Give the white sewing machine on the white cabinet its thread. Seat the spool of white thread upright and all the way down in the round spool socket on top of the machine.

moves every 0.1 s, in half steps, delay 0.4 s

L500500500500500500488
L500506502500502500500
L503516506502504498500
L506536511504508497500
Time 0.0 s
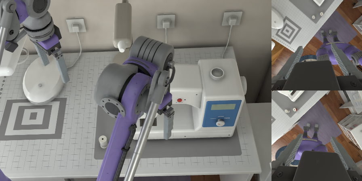C553 R503687362500600500571500429080e464679293 L438682404500600500571500429080e394677343

L507554515503512495500
L510574521505518495500
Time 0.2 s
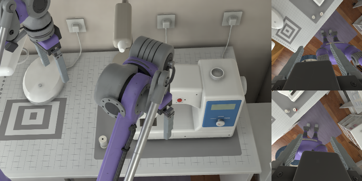C553 R503687362500600500571500429080e464679293 L438682404500600500571500429069e394677343

L513590526507520493500
L515598528506522491500
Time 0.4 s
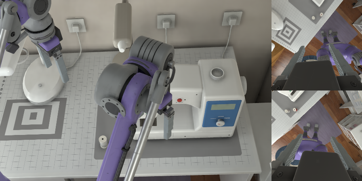C553 R503687362500600500571500429080e464679293 L439684405501600501569500428068e393677341

L513600528506524491500
L513600530506524491500
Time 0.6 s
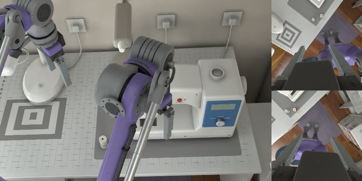C553 R503687362500600500571500429080e464679293 L439691407503600502565500424068e390677337

L513600530506524491500
L513600528506524489500
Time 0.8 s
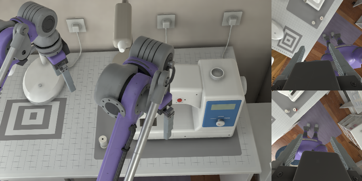C553 R503687362500600500571500429080e464679293 L441701410506600504559500419068e386678332

L513600528504524489500
L511600528504524487500
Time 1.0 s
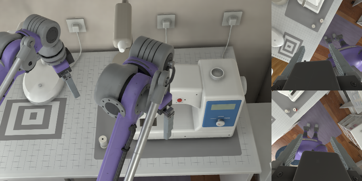C553 R503687362500600500571500429080e464679293 L442712413510599506551500414068e384678328

L509602527506524487500
L505602526505524485500
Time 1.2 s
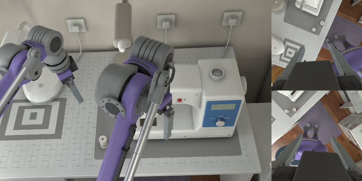C553 R503687362500600500571500429080e464679293 L444723416514599507544500410068e383679325

L502600524505524485500
L498600523503524483500
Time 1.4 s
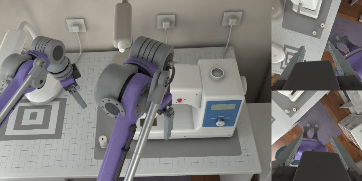C553 R503687362500600500571500429080e464679293 L445734419519598507535500406068e384679324

L494600521502524479500
L489600518502524477500
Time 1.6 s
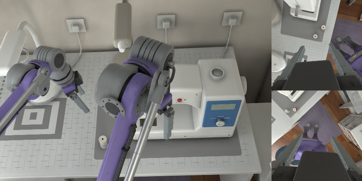C553 R503687362500600500571500429080e464679293 L446745422525597507527500404068e385679324

L484600513502524477500
L483598509502524475500
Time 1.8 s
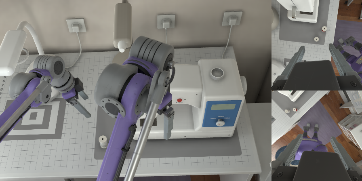C553 R503687362500600500571500429080e464679293 L446756424531595506518500402068e387679325

L483598507499522474500
L487598506498522476500
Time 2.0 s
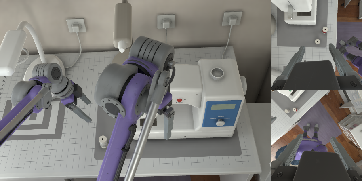C553 R503687362500600500571500429080e464679293 L445767426539592503509500400068e390678329

L491598504498520478500
L496588501497518482500
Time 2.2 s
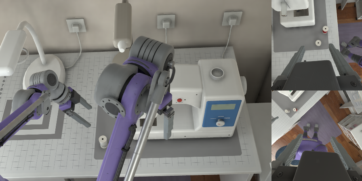C553 R503687362500600500571500429080e464679293 L444778428547588500500500400068e394677336

L506572497496512487500
L511552496497508492500
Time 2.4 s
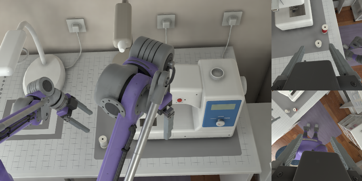C553 R503687362500600500571500429080e464679293 L442788428556583495492500400068e397678348

L513532496
L510516498
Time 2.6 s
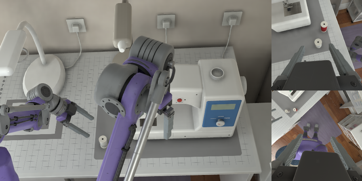C553 R503687362500600500571500429080e464679293 L441799429562578491484501401068e399680363

hold
L500500500
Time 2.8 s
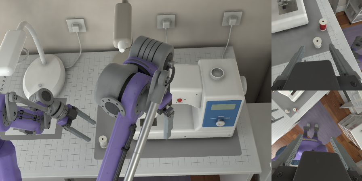C553 R503687362500600500571500429080e464679293 L442806428565574487481500402068e400685375

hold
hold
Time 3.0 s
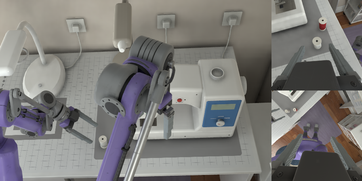C553 R503687362500600500571500429080e464679293 L444808428566574486479500402068e400687380

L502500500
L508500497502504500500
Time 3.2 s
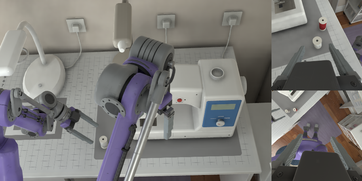C553 R503687362500600500571500429080e464679293 L444809428565574486479500402068e401687381

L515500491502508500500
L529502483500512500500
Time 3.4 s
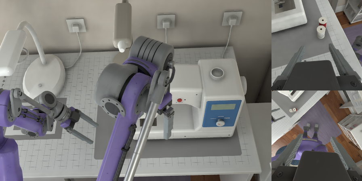C553 R503687362500600500571500429080e464679293 L444809428565574486479500402068e401687381

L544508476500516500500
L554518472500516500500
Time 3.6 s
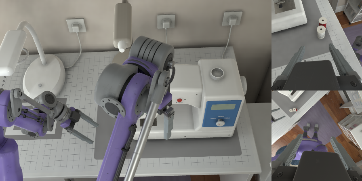C553 R503687362500600500571500429080e464679293 L444809428565574486479500402068e401687381

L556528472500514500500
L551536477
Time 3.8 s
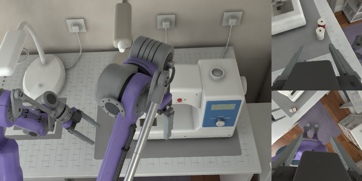C553 R503687362500600500571500429080e464679293 L446809427565574484476501403068e401687380

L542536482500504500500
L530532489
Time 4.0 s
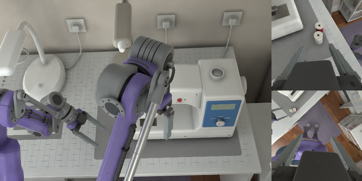C553 R503687362500600500571500429080e464679293 L452810424564575480470501405068e403688381

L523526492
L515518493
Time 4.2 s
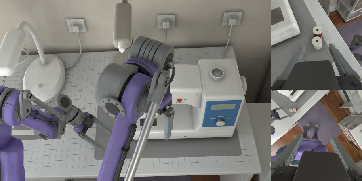C553 R503687362500600500571500429080e464679293 L458813421563575477465500406068e406690383

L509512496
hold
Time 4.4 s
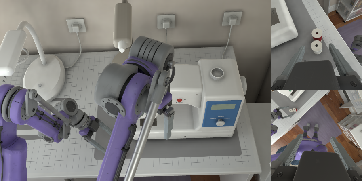C553 R503687362500600500571500429080e464679293 L462817419562575477464500407068e409692386

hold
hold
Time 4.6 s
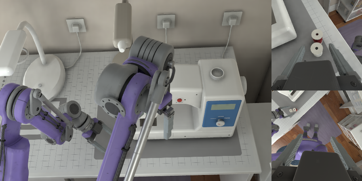C553 R503687362500600500571500429080e464679293 L464820418562575476464500407068e411694388

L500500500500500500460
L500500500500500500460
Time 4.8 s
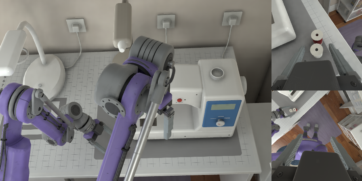C553 R503687362500600500571500429080e464679293 L465821418562575476464500407068e412695389

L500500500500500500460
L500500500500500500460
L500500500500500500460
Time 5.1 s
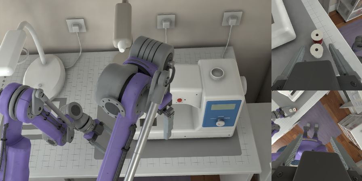C553 R503687362500600500571500429080e464679293 L465821418562575477464500407068e412695389

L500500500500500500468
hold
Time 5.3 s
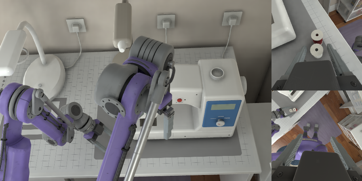C553 R503687362500600500571500429080e464679293 L465821418562575477464500407051e412695389

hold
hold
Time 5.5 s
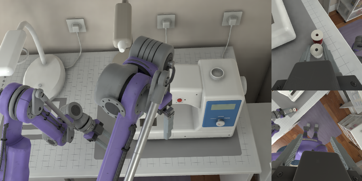C553 R503687362500600500571500429080e464679293 L465821418562575477464500407031e412695389

hold
L498488500
L494474501
L492454503
L492436503498498498500
L500416500498494498500
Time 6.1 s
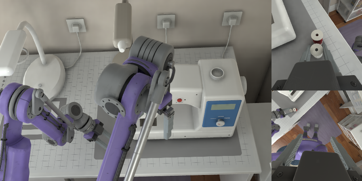C553 R503687362500600500571500429080e464679293 L465821418562575476464500407031e412695389

L509402496500488500500
L526400487500486500500
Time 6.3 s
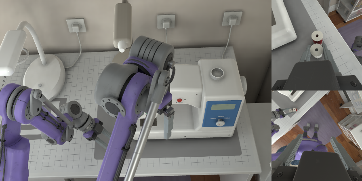C553 R503687362500600500571500429080e464679293 L464818418562575476464500407031e411693387

L542404482500484498500
L555412480502482498500
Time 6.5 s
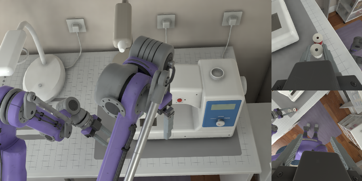C553 R503687362500600500571500429080e464679293 L463812419562574476465500406031e409689381

L565418476502482498500
L573422475500482498500
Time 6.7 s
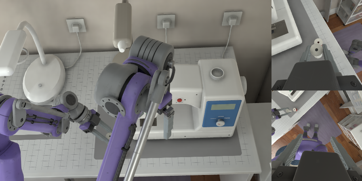C553 R503687363500600500571500429080e464679293 L464801419563575478468499405031e405683370

L575424477500480498500
L578428480500480498500
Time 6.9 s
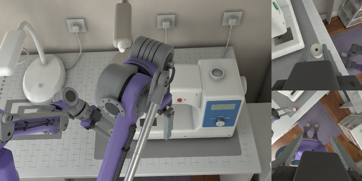C553 R503687362500600500571500429080e464679293 L468791417564575482474499404031e402680359

L580430484500480498500
L584432491500480498500
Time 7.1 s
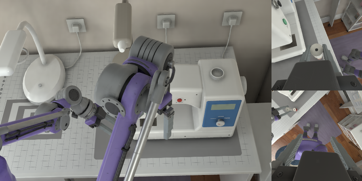C553 R503687362500600500571500429080e464679293 L475782414565575487480500402031e398678349

L585434499500480498500
L587436507500480498500
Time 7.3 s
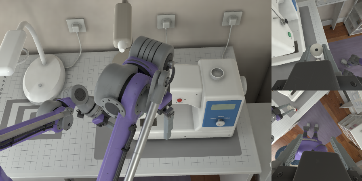C553 R503687362500600500571500429080e464679293 L483774412566575491487500401031e394677343

L588440517502480498500
L588444525502480498500
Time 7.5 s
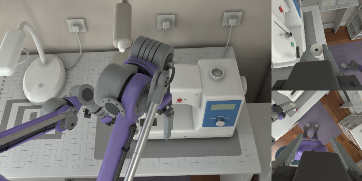C553 R503687362500600500571500429080e464679293 L491766410566575496494500400031e391677340

L587446531500480498500
L586450540500482498500
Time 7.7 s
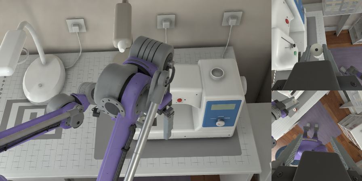C553 R503687362500600500571500429080e464679293 L500759409566575501502499400031e390677341

L588456547500482500500
L585462556500484500500
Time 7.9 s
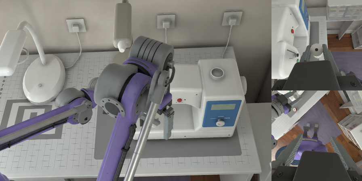C553 R503687362500600500571500429080e464679293 L510753411566575506509500400031e392677344

L582466563502486498500
L577472570502486498500
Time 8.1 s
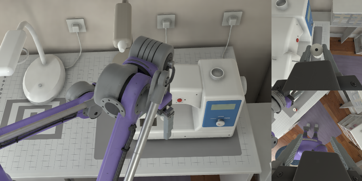C553 R503687362500600500571500429080e464679293 L519747414566575511517500401031e396677347

L576480574502488500500
L574488576500490500500
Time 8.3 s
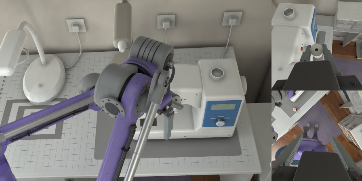C553 R503687362500600500571500429080e464679293 L528742419565575515523499403031e403679352

L570498577500490498500
L562506572502492498500
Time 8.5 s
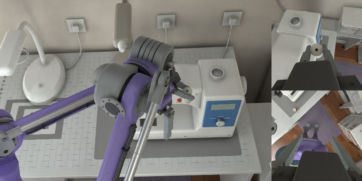C553 R503687362500600500571500429080e464679293 L537738426564575518528499404031e411681357

L554508564502492498500
L544510551
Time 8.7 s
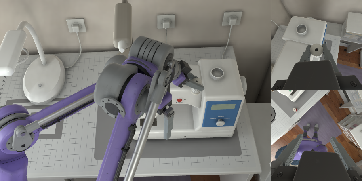C553 R503687362500600500571500429080e464679293 L546736433563575521532500405031e420685363

L533512539500496500500
L523510526
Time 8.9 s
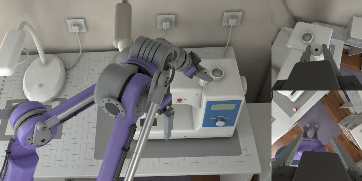C553 R503687362500600500571500429080e464679293 L553736442562575523536499407031e429691369

L513506518502498500500
L506502509
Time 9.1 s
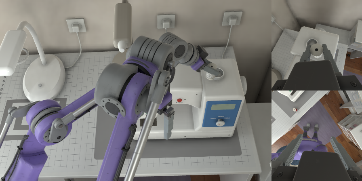C553 R503687362500600500571500429080e464679293 L559736449562574525538499408031e436698374

hold
hold
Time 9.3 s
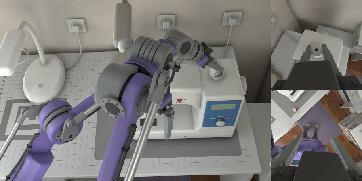C553 R503687362500600500571500429080e464679293 L563738453561575526540499408031e441704378

L504506499
L508514501
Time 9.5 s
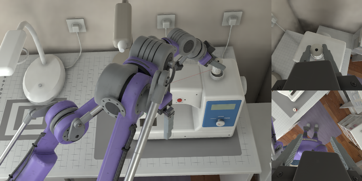C553 R503687362500600500571500429080e464679293 L565739455561574527540500408031e443707380

L508520501
L504524501
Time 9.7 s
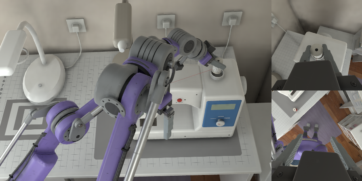C553 R503687362500600500571500429080e464679293 L565739456561574527540500409031e443708380

L500522500
L498518500
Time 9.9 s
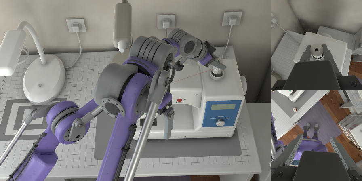C553 R503687362500600500571500429080e464679293 L566739456561574527540500409031e444708380

L500512500
L500506500
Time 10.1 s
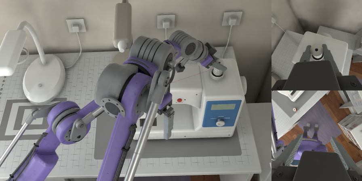C553 R503687362500600500571500429080e464679293 L566742456561574527541500409031e444708380

hold
hold
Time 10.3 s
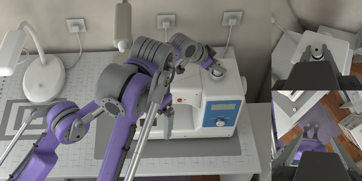C553 R503687362500600500571500429080e464679293 L566744456561574527540500409031e444708380

L500502500498500500529
hold
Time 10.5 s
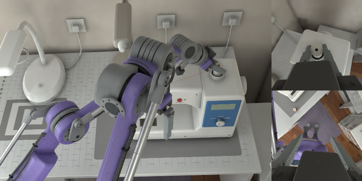C553 R503687362500600500571500429080e464679293 L566745456561574527540500409031e443707380

L493496497
L487484494
L474466488
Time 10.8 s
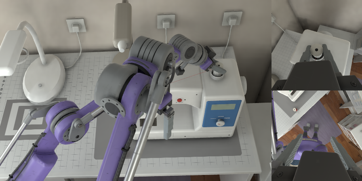C553 R503687362500600500571500429080e464679293 L566745456561574527540500409031e443707380

L460452483
L449438477
